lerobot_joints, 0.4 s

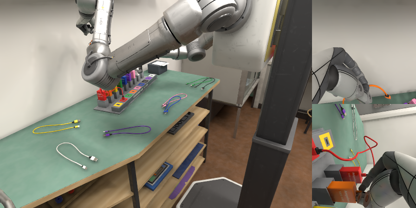R joints 45 15 -45 78 70 -39 -85, 727 107 941, 64 36 -68, -37 92 14, 0, tips 17 39 134, 18 59 136, 7 49 68, -11 46 60. L joints 50 29 -22 105 40 -85 70, 743 107 1211, 9 -57 -82, -99 -17 1, 0, tips 19 -46 123, 20 -57 124, 7 -48 68, -11 -47 60. Torso joints 848. Base. Camera -137 770 1373, 54 -69 -48, -80 -60 -4
{"right_j1.pos": 45.1, "right_j2.pos": 14.9, "right_j3.pos": -45.2, "right_j4.pos": 77.6, "right_j5.pos": 69.9, "right_j6.pos": -39.5, "right_j7.pos": -85.5, "right_grip.pos": 0, "right_thumb_x.pos": 16.6, "right_thumb_y.pos": 38.5, "right_thumb_z.pos": 133.6, "right_index_x.pos": 17.8, "right_index_y.pos": 58.6, "right_index_z.pos": 135.5, "right_middle_x.pos": 6.8, "right_middle_y.pos": 49.2, "right_middle_z.pos": 68.0, "right_ring_x.pos": -10.7, "right_ring_y.pos": 46.2, "right_ring_z.pos": 59.9, "left_j1.pos": 50.0, "left_j2.pos": 29.3, "left_j3.pos": -21.7, "left_j4.pos": 105.0, "left_j5.pos": 39.7, "left_j6.pos": -84.8, "left_j7.pos": 69.8, "left_grip.pos": 0, "left_thumb_x.pos": 18.8, "left_thumb_y.pos": -45.9, "left_thumb_z.pos": 122.9, "left_index_x.pos": 19.6, "left_index_y.pos": -57.3, "left_index_z.pos": 124.2, "left_middle_x.pos": 7.2, "left_middle_y.pos": -48.2, "left_middle_z.pos": 68.0, "left_ring_x.pos": -10.7, "left_ring_y.pos": -47.1, "left_ring_z.pos": 60.0, "t1.pos": 847.7, "forward.pos": 0.0, "left.pos": 0.0, "turn_left.pos": 0.0}

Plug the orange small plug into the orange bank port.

{"right_j1.pos": 45.1, "right_j2.pos": 14.8, "right_j3.pos": -45.2, "right_j4.pos": 77.6, "right_j5.pos": 69.9, "right_j6.pos": -39.4, "right_j7.pos": -85.5, "right_grip.pos": 13, "right_thumb_x.pos": 15.2, "right_thumb_y.pos": 29.8, "right_thumb_z.pos": 134.2, "right_index_x.pos": 15.8, "right_index_y.pos": 70.4, "right_index_z.pos": 135.1, "right_middle_x.pos": 6.8, "right_middle_y.pos": 45.2, "right_middle_z.pos": 75.5, "right_ring_x.pos": -10.7, "right_ring_y.pos": 45.5, "right_ring_z.pos": 67.8, "left_j1.pos": 50.0, "left_j2.pos": 29.3, "left_j3.pos": -21.7, "left_j4.pos": 105.0, "left_j5.pos": 39.7, "left_j6.pos": -84.8, "left_j7.pos": 69.8, "left_grip.pos": 0, "left_thumb_x.pos": 23.8, "left_thumb_y.pos": -77.1, "left_thumb_z.pos": 103.0, "left_index_x.pos": 26.8, "left_index_y.pos": -28.6, "left_index_z.pos": 101.3, "left_middle_x.pos": 7.2, "left_middle_y.pos": -47.5, "left_middle_z.pos": 68.4, "left_ring_x.pos": -10.7, "left_ring_y.pos": -46.5, "left_ring_z.pos": 60.3, "t1.pos": 847.8, "forward.pos": 0.0, "left.pos": 0.0, "turn_left.pos": 0.0}
